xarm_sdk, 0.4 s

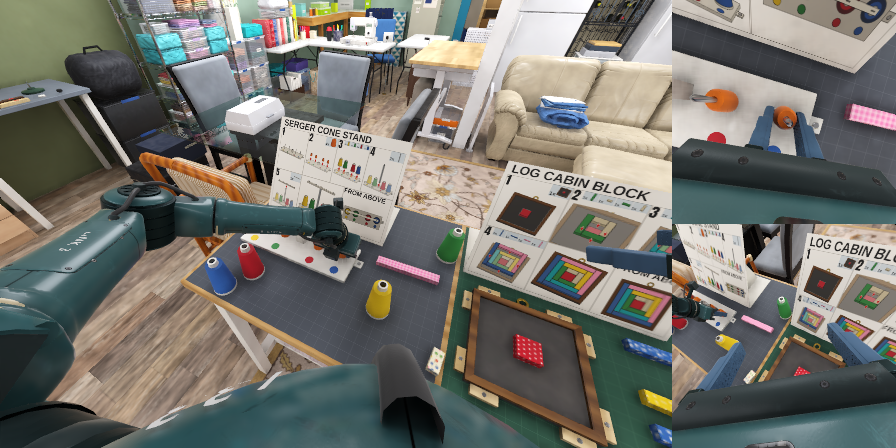R 396 -320 325, 69 32 -65, 43 -90 0, 110. L 547 92 34, 42 -8 -90, -18 -98 0, 27. Base. Head 12 44. Camera 110 17 569, 70 15 -70, 21 -98 0
right.set_servo_cartesian([396.4, -320.3, 325.0, 179.6, -49.6, 25.6])
right.set_gripper_position(850)
left.set_servo_cartesian([546.6, 92.1, 34.3, 180.0, -25.5, -10.6])
left.set_gripper_position(210)
base.move(0.0, 0.0, 0.0)
head.move(11.9, 44.0)

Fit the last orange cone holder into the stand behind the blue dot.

right.set_servo_cartesian([396.4, -320.2, 325.0, 179.6, -49.6, 25.6])
left.set_servo_cartesian([546.6, 92.1, 28.3, 180.0, -25.6, -10.6])
left.set_gripper_position(356)
